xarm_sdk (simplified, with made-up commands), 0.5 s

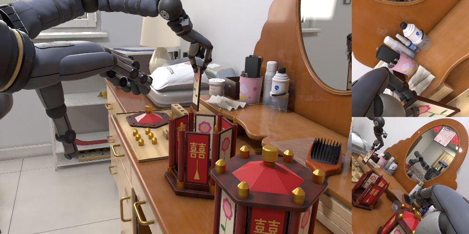R 401 -330 322, 33 37 -86, 58 64 50, 96, tips 15 -12 123, 21 106 124, 4 106 125, -13 107 122, -28 104 102. L 626 363 247, -3 17 -98, -97 -25 -1, 1, tips 15 -37 124, 24 -53 126, 6 -54 125, -10 -40 58, -21 -40 52. Base. Camera 464 -749 462, 7 94 -32, 100 -7 1
right.set_servo_cartesian([401.0, -329.8, 322.1, 149.9, -0.1, 138.0])
right.set_gripper_position(850)
right.move_thumb(15.0, -12.1, 123.1)
right.move_index(21.1, 105.7, 124.2)
right.move_middle(4.0, 106.3, 125.3)
right.move_ring(-12.5, 106.7, 121.6)
right.move_little(-28.1, 104.4, 102.2)
left.set_servo_cartesian([625.8, 363.0, 246.6, -179.3, 10.0, -75.6])
left.set_gripper_position(10)
left.move_thumb(14.5, -37.2, 123.9)
left.move_index(24.0, -52.6, 126.2)
left.move_middle(6.1, -54.1, 124.8)
left.move_ring(-9.8, -40.4, 57.5)
left.move_little(-21.1, -40.1, 52.2)
base.move(0.0, 0.0, 0.0)

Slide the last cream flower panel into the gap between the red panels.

right.set_servo_cartesian([401.1, -330.4, 322.1, 149.9, -0.1, 138.0])
right.move_thumb(14.9, -12.0, 123.1)
left.set_servo_cartesian([596.5, 266.1, 313.0, -179.2, 10.0, -75.0])
left.set_gripper_position(0)
left.move_thumb(17.0, -53.1, 118.0)
left.move_index(22.1, -45.2, 122.9)
left.move_middle(5.6, -48.3, 121.6)
left.move_ring(-9.9, -42.4, 55.8)
left.move_little(-21.4, -41.7, 51.0)
